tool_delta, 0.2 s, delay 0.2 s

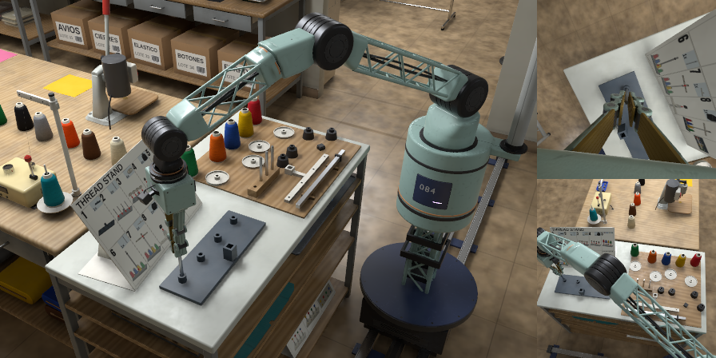R -245 1013 1104, 0 100 0, -54 0 84, 8. Camera 1155, 0 58 81, 100 0 0

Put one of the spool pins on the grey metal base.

R500500512500500500492
